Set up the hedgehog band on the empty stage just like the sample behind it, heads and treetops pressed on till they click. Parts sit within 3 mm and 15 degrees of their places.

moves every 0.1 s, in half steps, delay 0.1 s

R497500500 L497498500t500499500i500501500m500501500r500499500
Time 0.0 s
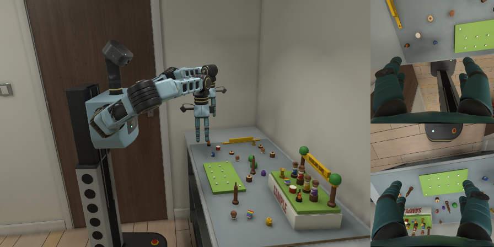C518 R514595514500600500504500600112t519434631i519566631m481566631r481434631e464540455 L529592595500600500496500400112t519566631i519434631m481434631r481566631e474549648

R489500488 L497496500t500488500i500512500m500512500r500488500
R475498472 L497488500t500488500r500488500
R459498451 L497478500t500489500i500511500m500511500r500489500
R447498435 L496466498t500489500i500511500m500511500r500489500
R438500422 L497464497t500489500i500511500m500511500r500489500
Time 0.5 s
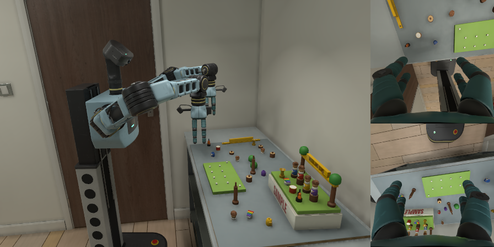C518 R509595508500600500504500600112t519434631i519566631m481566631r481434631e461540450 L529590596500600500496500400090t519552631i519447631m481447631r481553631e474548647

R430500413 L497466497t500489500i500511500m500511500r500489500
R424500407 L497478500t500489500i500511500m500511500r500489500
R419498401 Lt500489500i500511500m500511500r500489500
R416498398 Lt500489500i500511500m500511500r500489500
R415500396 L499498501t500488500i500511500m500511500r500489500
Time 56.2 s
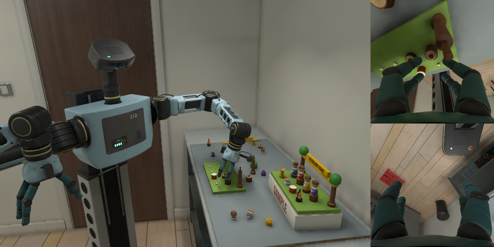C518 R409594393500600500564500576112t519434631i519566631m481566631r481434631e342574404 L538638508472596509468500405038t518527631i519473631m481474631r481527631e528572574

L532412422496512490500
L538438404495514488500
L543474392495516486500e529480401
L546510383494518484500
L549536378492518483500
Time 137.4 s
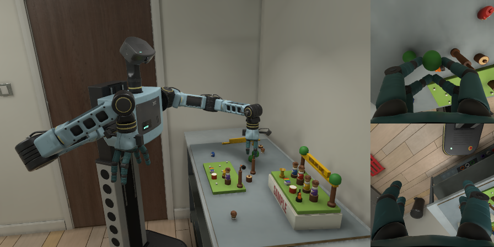C518 R453595436500600500541500591112t519434631i519566631m481566631r481434631e385573429 L578638554500600500492500400029t519522630i519477631m481495625r481507626e532586615

L506490486500378500500
L511496488500378500500
L513502491500376500500
L515508492499378499500
L517510495500378497500
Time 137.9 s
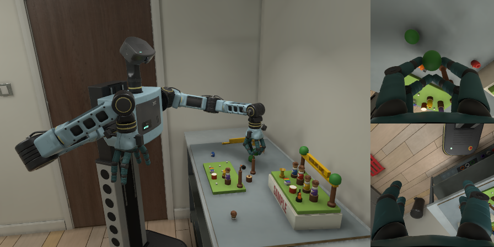C518 R453595436500600500541500591112t519434631i519566631m481566631r481434631e385573429 L580637552499600500568501427029t519522630i519476631m481495625r481507626e533587611

L520512498501378499500
L521512503500378500500
L521514505500378500500
L522516510499378499500
L522524512501378499500
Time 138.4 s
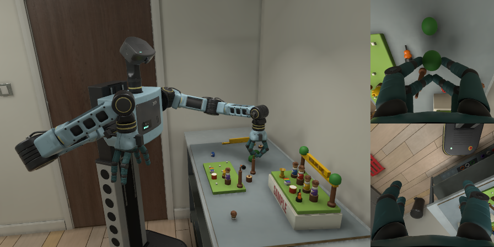C518 R453595436500600500541500591112t519434631i519566631m481566631r481434631e385573429 L586640552500600500598500519029t519522630i519476631m481495625r481507626e533590607

L519534515501378499500
L516546518501386499500
L513552518499402499500
L509550513499426499500
L504538510499454499500t500485496i500526490
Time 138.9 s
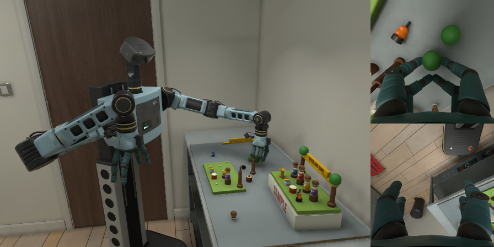C518 R453595436500600500541500591112t519434631i519566631m481566631r481434631e385573429 L589650554500600500555500583029t519522630i519476631m481495625r481507626e532594605

L500524506500476500500
hold
hold
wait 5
L500502503
L500504503
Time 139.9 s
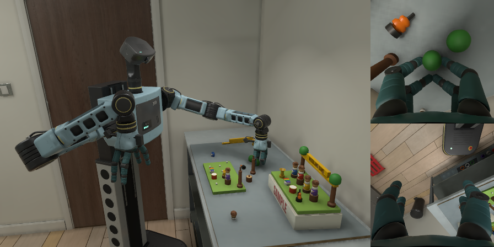C518 R453595436500600500541500591112t519434631i519566631m481566631r481434631e385573429 L590653555500600500546500589029t519522631i519477631m481495625r481507626e531595605

L499506501
hold
hold
Lt500488496i500520493m500504498r500495498
L499500501t500496499i500507498m500501499r500498499
Lt500501500i500499500m500499500r500501500
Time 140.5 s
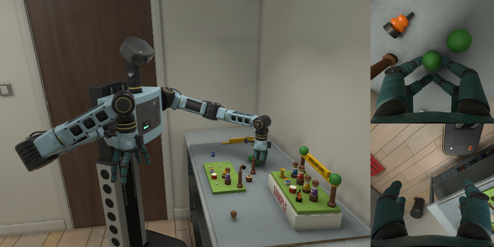C518 R453595436500600500541500591112t519434631i519566631m481566631r481434631e385573429 L590654555500600500546500589030t519523631i519476631m481494626r481507626e531595604

Lt500503500i500497500m500497500r500503500
Lt500505500i500495500m500495501r500505501
Lt500509500i500491500m500483504r500516503
Lt500506500i500494500m500481504r500518504
Lt500502500i500498500m500484504r500515504
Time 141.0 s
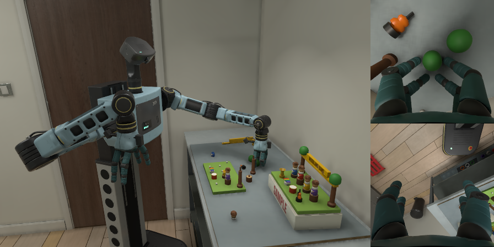C518 R453595436500600500541500591112t519434631i519566631m481566631r481434631e385573429 L590654555500600500546500589047t519531631i519469631m481480629r481520629e531595604

Lm500490502r500510502
hold
hold
L499496501m500498500
L499494501
L499486501
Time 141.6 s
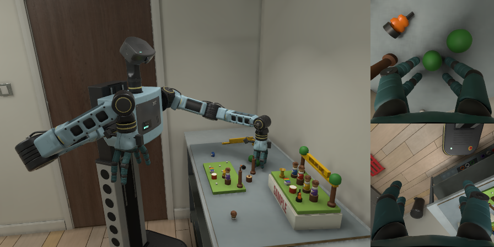C518 R453595436500600500541500591112t519434631i519566631m481566631r481434631e385573429 L590654555500600500546500589046t519531631i519469631m481470631r481530631e531595604

L497476503
L489456502500510500500
L477440502500524500500
L456436502500548500500
L436446501500570500500
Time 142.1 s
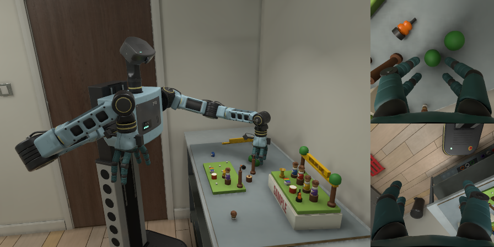C518 R453595436500600500541500591112t519434631i519566631m481566631r481434631e385573429 L588647555500600500551500586046t519531631i519469631m481470631r481530631e532593607

L419472500500592500500r500501500
L411500500500604503500
L417524497500598503500
L429536496500582503500
L453534496500554503500
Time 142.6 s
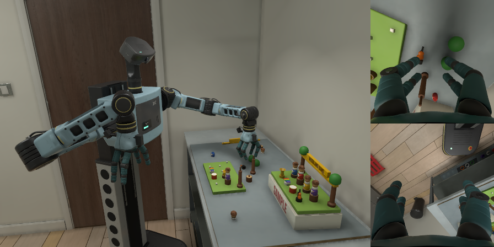C518 R453595436500600500541500591112t519434631i519566631m481566631r481434631e385573429 L571643555501600500594499533046t519531631i519469631m481470631r481530631e528593619

L473528500500532503500
L487516501
hold
hold
hold
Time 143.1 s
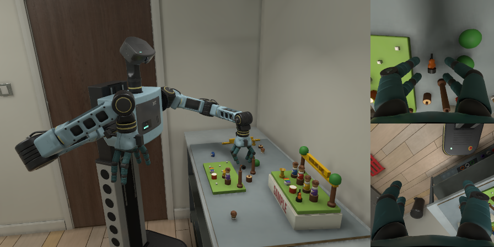C518 R453595436500600500541500591112t519434631i519566631m481566631r481434631e385573429 L566648554500600500599500514046t519531631i519469631m481470631r481530631e527594620

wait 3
L499514501t500495500i500505500m500505500r500495500
L499528501500498500500
L499534501t500495500i500505500
L499532501t500492498i500513497m500511498r500489498
L499524501t500499500i500502499m500501500r500499500
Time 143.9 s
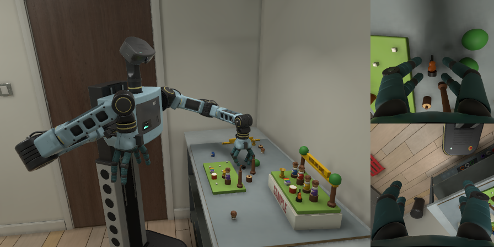C518 R453595436500600500541500591112t519434631i519566631m481566631r481434631e385573429 L566651554499600500599501515037t519526631i519473631m481474631r481526631e527595620

L499516501i500499500
L499508501
hold
hold
hold
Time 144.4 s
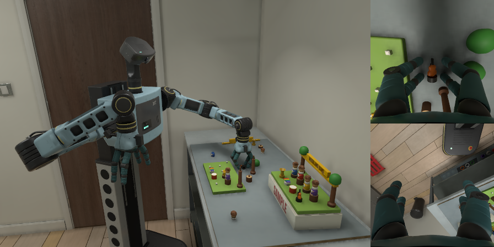C518 R453595436500600500541500591112t519434631i519566631m481566631r481434631e385573429 L566655554499600500599501515034t519525631i519475631m481475631r481525631e527597619

hold
hold
hold
Lm500508502r500492502
Lm500518494r500482494
Lm500518494r500481494
Lm500518493r500482493
Lm500518492r500482492
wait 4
L499492501501498499500
L497482503501494499500
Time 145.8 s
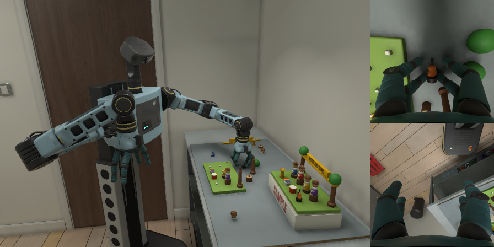C518 R453595436500600500541500591112t519434631i519566631m481566631r481434631e385573429 L566655554500600500599500515034t519525631i519475631m481484630r481516630e527597619

L495474507507480502500
L492470512511462503500
L490476519521440508500
L490482522525422513500
L489488523527410518500
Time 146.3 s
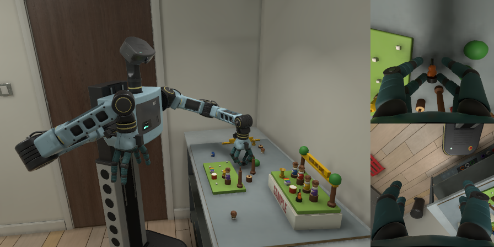C518 R453595436500600500541500591112t519434631i519566631m481566631r481434631e385573429 L565650557496600508592501540034t519525631i519475631m481484630r481516630e528596617

L490490525527404521500e515494465
L492492524526402525500e517480471
L496494525521402529500e515474481
L499494525515402532500e512476489
L501494528510402532500e506488500
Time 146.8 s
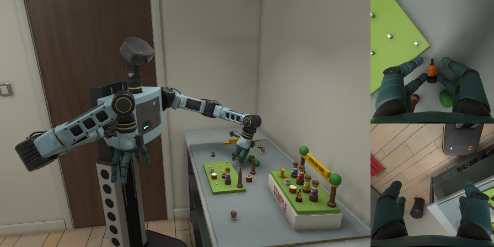C518 R453595436500600500541500591112t519434631i519566631m481566631r481434631e385573429 L563648562469594514542501591034t519525631i519475631m481484630r481516630e531592612

L504492529505402533500e497500511
L504494531501402534500e490506525
L505496533494402535500
L505496536490402533500
L507496537484402530500
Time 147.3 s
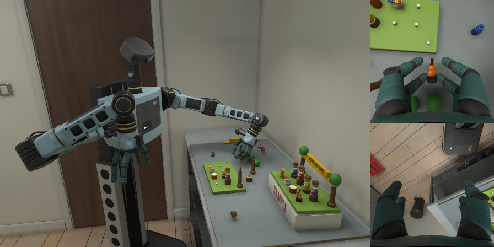C518 R453595436500600500541500591112t519434631i519566631m481566631r481434631e385573429 L564647567446582482469500595034t519525631i519475631m481484630r481516630e528593619

L506496540479402527500
L505498541475402526500
L503498545471402521500
L502500547469402517500
L499500547465400512500
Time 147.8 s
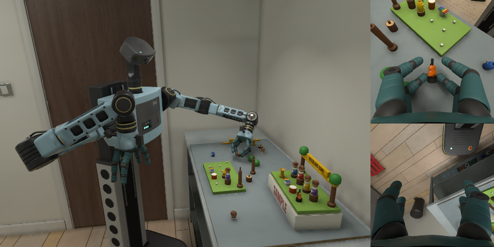C518 R453594436500600500541500591112t519434631i519566631m481566631r481434631e385573429 L566646574463565434413500549034t519525631i519475631m481484630r481516630e515592641

L496500544463402507500
L495500542463402501500
L494504541466408498500
L492508539472412496500
L491516538476420494500
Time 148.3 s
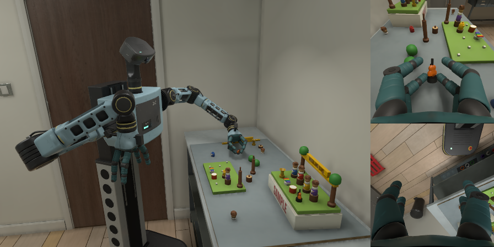C518 R453594436500600500541500591112t519434631i519566631m481566631r481434631e385573429 L567645582518541411402500480034t519525631i519475631m481484630r481516630e501574656

L490524536482428492500
L491528529488444492500
L493526519493462493500
L494518508
L494510503500492497500
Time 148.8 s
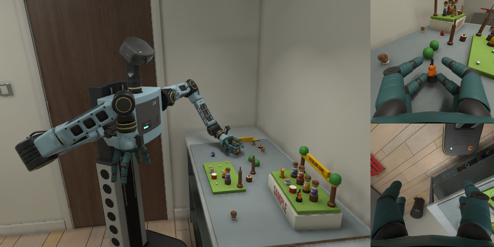C518 R453594436500600500541500591112t519434631i519566631m481566631r481434631e385573429 L567649588557530423420500440034t519525631i519475631m481484630r481516630e500571657

hold
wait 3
L499498501
hold
L499500501
L497504500
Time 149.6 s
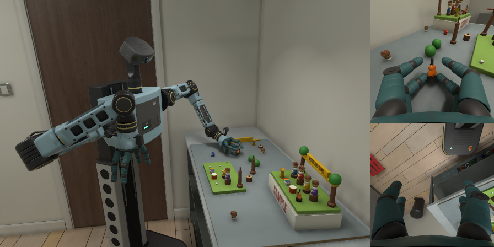C518 R453594436500600500541500591112t519434631i519566631m481566631r481434631e385573429 L566650589559529425421500439034t519525631i519475631m481484630r481516630e499571657

L497508500
L497510500
L500510500
L500508500
L499498501
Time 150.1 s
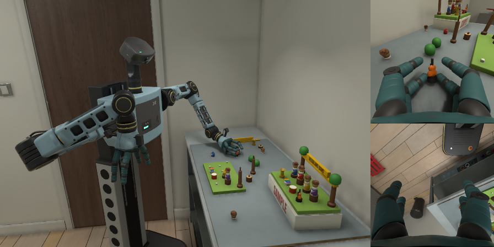C518 R453594436500600500541500591112t519434631i519566631m481566631r481434631e385573429 L566652589559529424421500439034t519525631i519475631m481484629r481516630e500573657

hold
hold
hold
hold
hold
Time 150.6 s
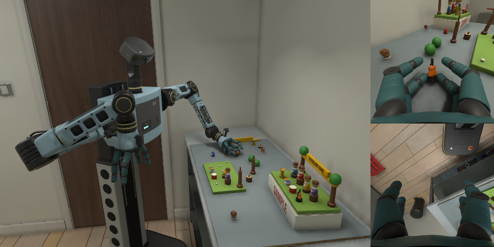C518 R453594436500600500541500591112t519434631i519566631m481566631r481434631e385573429 L566651589559529424421500439034t519525631i519475631m481484629r481516630e500572657

hold
L499500501
L497502503
L496502504
hold
hold
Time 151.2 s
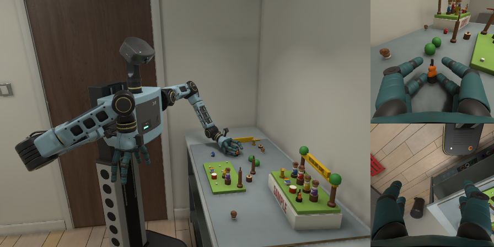C518 R453594436500600500541500591112t519434631i519566631m481566631r481434631e385573429 L566652589559529424421500439034t519525631i519475631m481484629r481516630e500572657

hold
Lm500489500r500511500
Lm500490499r500510499
Lm500490499r500510499
Lm500493500r500507500
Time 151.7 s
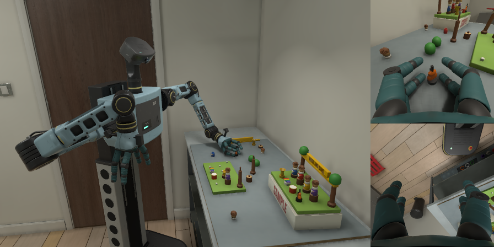C518 R453594436500600500541500591112t519434631i519566631m481566631r481434631e385573429 L566652589559530425421500439034t519525631i519475631m481476629r481524629e500572657

Lm500498502r500502502
Lm500500502r500500502
Lm500502502r500498502
hold
hold
hold
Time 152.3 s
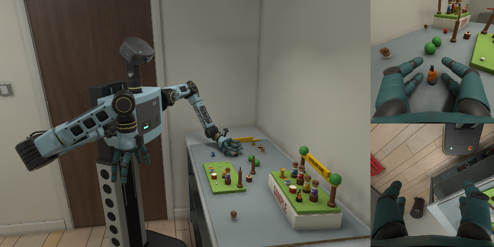C518 R453594436500600500541500591112t519434631i519566631m481566631r481434631e385573429 L566652589559529424421500439034t519525631i519475631m481475631r481525631e500572657

hold
hold
hold
L497498500
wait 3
L488482514
L476466527
L468454537
L467444538
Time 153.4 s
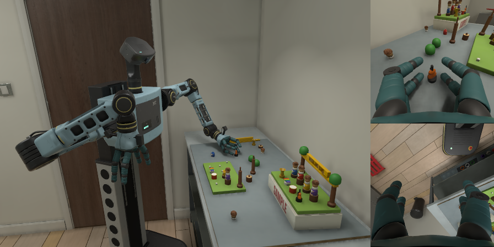C518 R453594436500600500541500591112t519434631i519566631m481566631r481434631e385573429 L564648592559530425421500439034t519525631i519475631m481475631r481525631e499568657

L477410529
L488370514
L496350504
L496348498
L496366498
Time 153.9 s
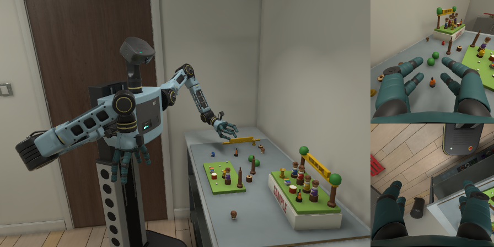C518 R453594436500600500541500591112t519434631i519566631m481566631r481434631e385573429 L560625596559530425421501438034t519525631i519475631m481475631r481525631e495545654

L497386497
L499416499
L500444500
L500470500
hold
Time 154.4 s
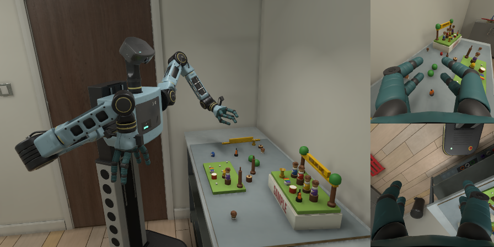C518 R453595436500600500541500591112t519434631i519566631m481566631r481434631e385573429 L560605596559530425421501439034t519525631i519475631m481475631r481525631e485526645

hold
L499498501
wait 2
L499500501
L504504502503498497500
L513510502510498496500
L524518503517496492500e499520517
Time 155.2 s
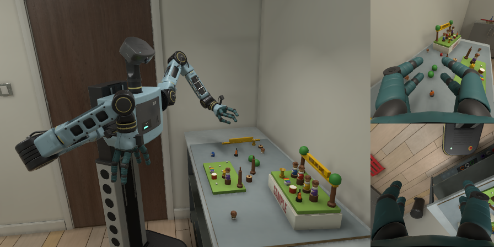C518 R453594436500600500541500591112t519434631i519566631m481566631r481434631e385573429 L561605596559530425421502438034t519525631i519475631m481475631r481525631e485526646

L535528506526496490500e499530525
L545534505535494488500e498542534
L554538506545494487500e501550537
L559540506552496486500e502560538
L561540505559498488500e505568539
